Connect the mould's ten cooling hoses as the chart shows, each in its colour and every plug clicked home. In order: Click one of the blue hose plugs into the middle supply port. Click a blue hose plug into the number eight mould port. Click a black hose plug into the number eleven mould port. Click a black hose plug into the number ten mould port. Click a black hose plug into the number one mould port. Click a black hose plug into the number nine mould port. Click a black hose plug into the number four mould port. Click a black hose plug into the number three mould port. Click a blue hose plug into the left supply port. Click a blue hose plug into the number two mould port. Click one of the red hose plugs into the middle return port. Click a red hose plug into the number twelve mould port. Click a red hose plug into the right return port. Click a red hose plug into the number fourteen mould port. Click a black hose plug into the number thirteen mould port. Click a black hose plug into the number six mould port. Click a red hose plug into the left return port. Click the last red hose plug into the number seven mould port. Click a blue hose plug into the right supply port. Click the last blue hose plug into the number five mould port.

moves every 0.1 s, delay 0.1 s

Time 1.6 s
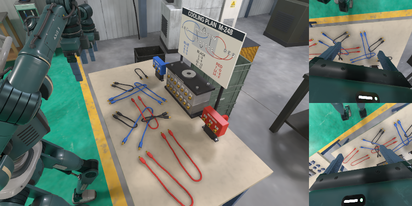C542 R432589384500600500486500599110e420569320 L415614469500600501485499599110e343581479

hold
B503502503
B512507510
B524514520
B535521530
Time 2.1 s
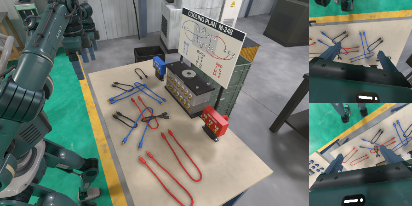C542 R433589388501600501484499599110e422569322 L415614472500600501484499599110e343581481

B543527538
B549531543
B553533546
B553533546
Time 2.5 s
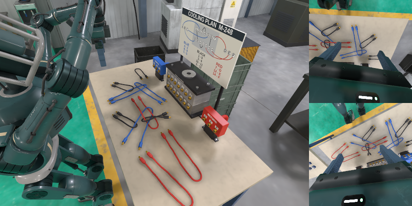C542 R447589413500600501473500596110e441569343 L418614494500600501472499596110e346581493

B550532545
B545529540
B537523533
B528517525
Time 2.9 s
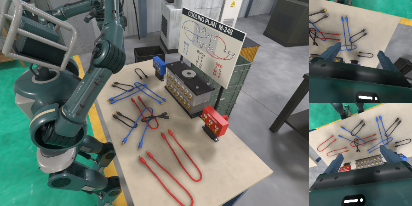C542 R457589442500600500461500592110e461569373 L419615519500600500460500592110e347581509

B517510515
hold
hold
hold
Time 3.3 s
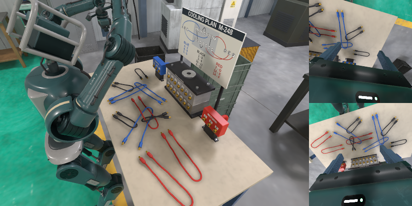C542 R460589450500600500457500590110e467569385 L418614525500600500457500590110e347581514

hold
hold
hold
hold
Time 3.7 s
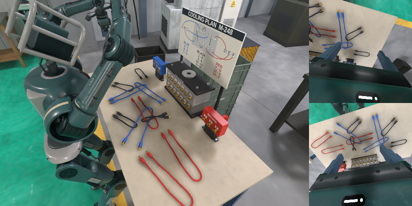C542 R459589450500600500457500590110e467569384 L418614525500600500457499590110e347581514

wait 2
L500502503500500499500
L499504506501499498500
L499506509502499497500
L499509512502499496500e492508502
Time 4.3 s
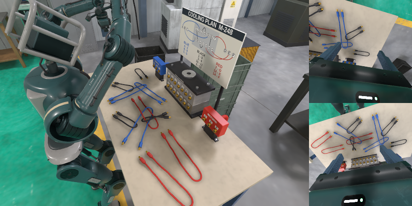C542 R460589450500600500457500590110e467569384 L418615526501600501456500590110e346582515

L499512515502499495500e490510502
L500514518503499494500e489515504
L501517520504500493500e489519505
L503520522504500492500e489522506
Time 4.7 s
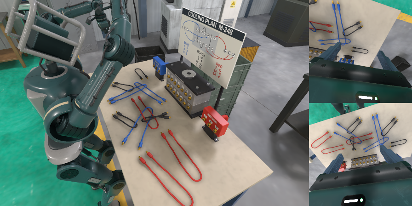C542 R460589450500600500457500590110e467569384 L418621534510599505455500589110e341590517

L505522522505501491500e489524507
L509525521506503491500e491527508
L513527519506504490500
L519527516507505490500
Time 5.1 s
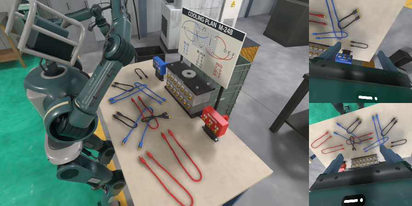C542 R459589450500600500457500590110e467569384 L420630542521597511457499590110e338598519

L525527513508508489500e500533510
L533526508509510489500e505536512
L541523502511512488500e512536513
L549520494512515487500e515533513
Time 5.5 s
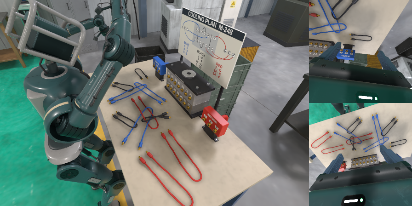C542 R459589450500600500457500590110e467569384 L430641548537591518466495594110e339612524

L556513486514518486500
Re500499500 L561505479516520485500e527527512
L567497473519522483500e531521512
L574485469523525480500e537516511
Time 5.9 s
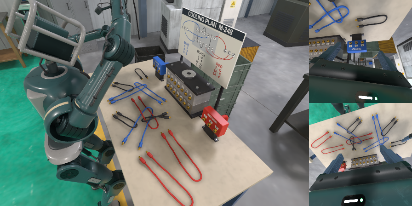C542 R460589450500600500457500590110e467569384 L452648544559578523488481597110e348626529

L575477468527525478500e539512509
L573469470532525476500e542510506
L568465471536524476500e541505504
L560466471538523477500e538500502
